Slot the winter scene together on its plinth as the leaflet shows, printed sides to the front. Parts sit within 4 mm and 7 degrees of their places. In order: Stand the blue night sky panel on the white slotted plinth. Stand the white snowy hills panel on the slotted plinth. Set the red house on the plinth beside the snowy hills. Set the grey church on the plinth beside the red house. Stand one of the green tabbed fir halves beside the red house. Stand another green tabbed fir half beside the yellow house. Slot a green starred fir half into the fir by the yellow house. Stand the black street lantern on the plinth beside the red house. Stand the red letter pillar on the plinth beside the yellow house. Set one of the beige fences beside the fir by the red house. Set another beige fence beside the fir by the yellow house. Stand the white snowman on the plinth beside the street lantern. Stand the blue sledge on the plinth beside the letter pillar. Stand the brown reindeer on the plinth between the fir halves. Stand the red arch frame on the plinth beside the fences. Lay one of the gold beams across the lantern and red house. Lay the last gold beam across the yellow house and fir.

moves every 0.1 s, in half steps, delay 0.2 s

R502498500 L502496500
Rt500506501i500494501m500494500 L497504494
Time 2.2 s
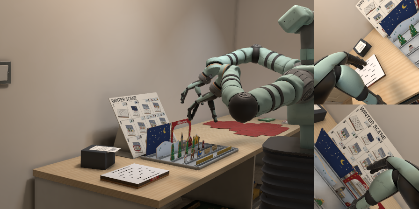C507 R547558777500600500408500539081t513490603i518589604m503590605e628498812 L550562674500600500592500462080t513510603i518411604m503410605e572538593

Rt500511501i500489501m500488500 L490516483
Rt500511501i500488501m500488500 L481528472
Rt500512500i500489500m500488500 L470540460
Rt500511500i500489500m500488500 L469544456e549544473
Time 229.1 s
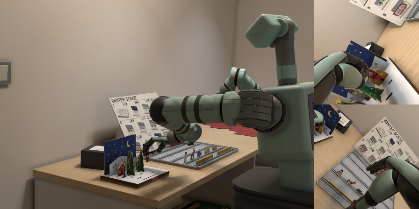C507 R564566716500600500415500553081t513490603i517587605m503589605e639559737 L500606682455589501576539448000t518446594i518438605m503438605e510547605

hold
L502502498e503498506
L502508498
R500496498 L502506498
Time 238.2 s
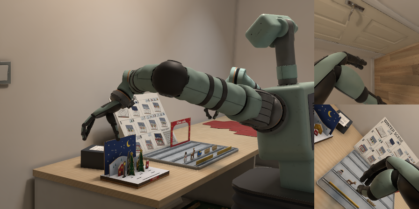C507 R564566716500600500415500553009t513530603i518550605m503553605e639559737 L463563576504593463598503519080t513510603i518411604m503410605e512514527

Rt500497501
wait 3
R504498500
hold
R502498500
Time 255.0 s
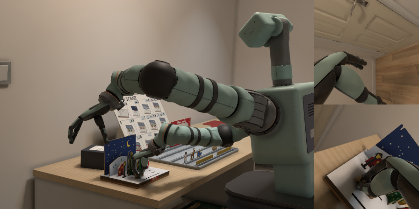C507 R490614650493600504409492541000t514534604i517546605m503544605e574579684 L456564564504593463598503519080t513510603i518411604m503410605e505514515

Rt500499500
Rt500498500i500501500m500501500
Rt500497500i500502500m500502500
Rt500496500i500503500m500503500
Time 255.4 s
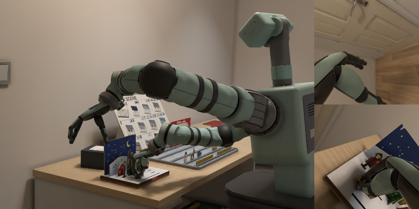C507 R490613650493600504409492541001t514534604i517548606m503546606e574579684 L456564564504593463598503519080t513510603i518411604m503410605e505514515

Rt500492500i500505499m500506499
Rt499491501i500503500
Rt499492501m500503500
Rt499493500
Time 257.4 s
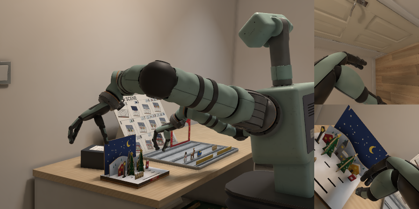C507 R513594686493600503410492543014t512526605i517552606m503552605e600576711 L456564564504593463598503519080t513510603i518411604m503410605e505514515

R559504587500504500500
R560504589500504500500
R561504587500504500500
R559504587500504500500
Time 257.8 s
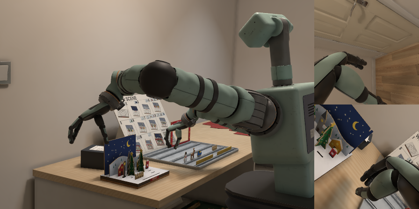C507 R525596705493600503411493545014t512526605i517552606m503552605e619574719 L456564565504593463598503519080t513510603i518411604m503410605e505514515

R559504587500504498500
R559506585500504498500
R559506585500504500500
R559506587500504500500
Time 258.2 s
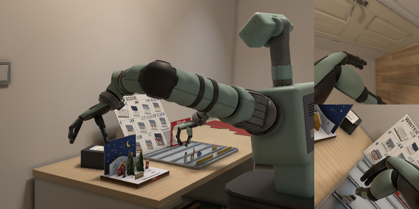C507 R538597725494600503412493548014t512526605i517552606m503552605e636568722 L456564565504593463598503519080t513510603i518411604m503410605e505514515

R557506587
R557506585500504500500
R559506585
R559508585500504498500
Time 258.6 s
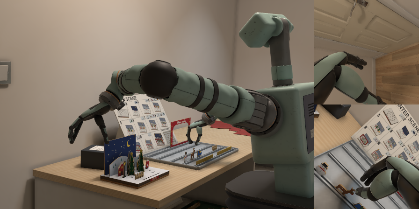C507 R549599741494600503413493549014t512526605i517552606m503552605e646564723 L456564565504593463598503519080t513510603i518411604m503410605e505514515

R557508585
R557508585
R557508583502504500500
R557506583
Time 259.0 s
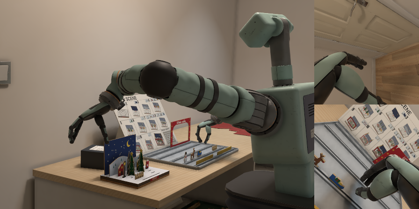C507 R563602763495600502414494551014t512526605i517552606m503552605e654559722 L456564565504593463598503519080t513510603i518411604m503410605e505514515

R553508579500502498500
R547510568500502498500
R535512548
R521518529
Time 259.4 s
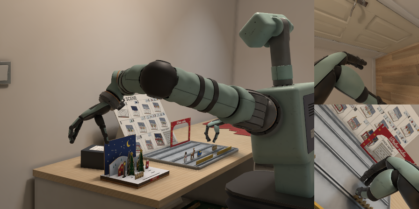C507 R575604781495600502415495553014t512526605i517552606m503552605e653560722 L456563565504593463598503519080t513510603i518411604m503410605e505514515

R511514511
hold
hold
R500496498
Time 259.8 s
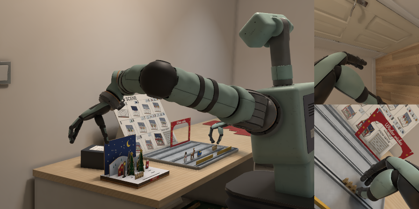C507 R579608787495600502416495553014t512526605i517552606m503552605e652562722 L456563565504593463598503519080t513510603i518411604m503410605e505514515

hold
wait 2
R500496496
R499496494
hold
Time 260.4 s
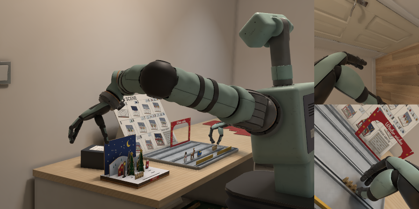C507 R579608787495600503416495553014t512526605i517552606m503552605e651562722 L456563565504593463598503519080t513510603i518411604m503410605e505514515

hold
hold
R500502498
R500510498
R500516498
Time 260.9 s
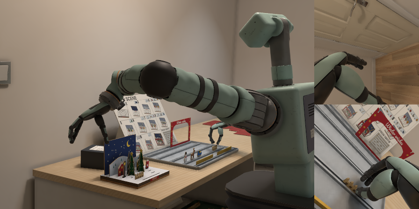C507 R579608787495600503416495553014t512526605i517552606m503552605e651562722 L456563565504593463598503519080t513510603i518411604m503410605e505514515

R500518498
R500518498
R502516498
R502508498
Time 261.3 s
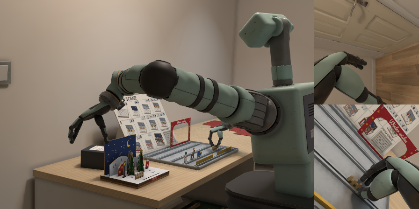C507 R578613787495600502416495553014t512526605i517552606m503552605e650564721 L456563565504593463598503519080t513510603i518411604m503410605e505514515

hold
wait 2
Rt500506500i501494500m500495500
hold
Rt500506500i500493500m500494500
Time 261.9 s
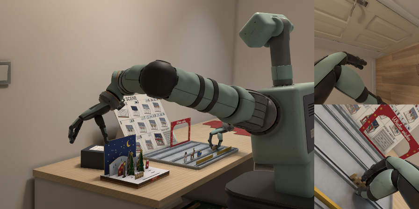C507 R578614787495600503416495553012t512527605i517551606m503551605e650565721 L456563565504593463598503519080t513510603i518411604m503410605e505514515

Rt500506500i500493500m500494500
Rt500506500m500494500
Rt500504498i500496498m500499499
Rt501509496i499495497m500499498
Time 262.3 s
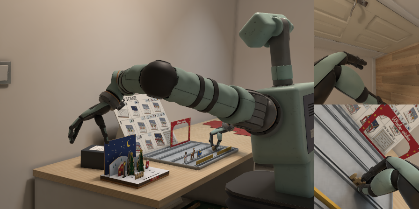C507 R578614787495600503416495553000t512532606i518544606m503545606e650565721 L456563565504593463598503519080t513510603i518411604m503410605e505514515

Rt502514494i499494497m500498498
Ri499494497
Ri499494497
Ri499494497
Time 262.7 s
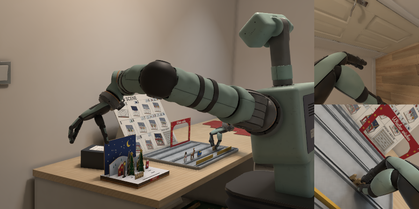C507 R578614787495600503416495553000t512532605i518543606m503544605e650565721 L456564565504593463598503519080t513510603i518411604m503410605e505514515

Ri500494497
hold
Rt503513495i500496498
hold
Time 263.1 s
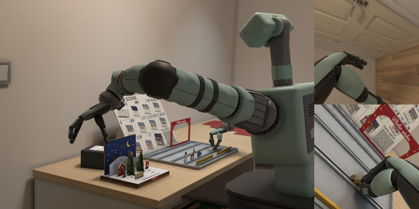C507 R578614787495600503416495553000t512532605i518543606m503544605e650565721 L456564565504593463598503519080t513510603i518411604m503410605e505514515

hold
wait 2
Ri500498499
hold
hold
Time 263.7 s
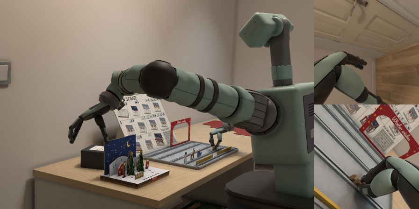C507 R578614787495600503416495553000t513532605i518543606m503544605e650565721 L456563565504593463598503519080t513510603i518411604m503410605e505514515

hold
hold
R500476498
R500454496
R497442490
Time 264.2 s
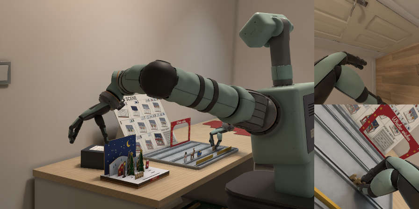C507 R578614787495600502416495553000t513533604i518543606m503544605e650564721 L456564565504593463598503519080t513510603i518411604m503410605e505514515

R490440481
R476450459
R463466439
R452478424e502496500
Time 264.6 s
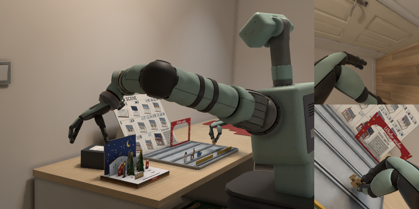C507 R576602784495600503416495554000t513533604i518543606m503545605e654558722 L456563565504593463598503519080t513510603i518411604m503410605e505514515

R445484415
R444484411
R444484411
R446486411
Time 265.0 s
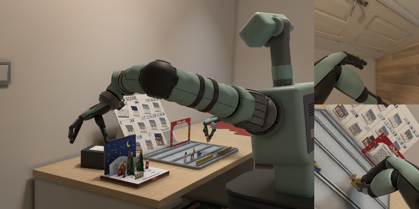C507 R565598767496600503416495554000t513533604i518543606m503545605e654556723 L456564565504593463598503519080t513510603i518411604m503410605e505514516

R446488411
R444490411
R443490413
R443494413
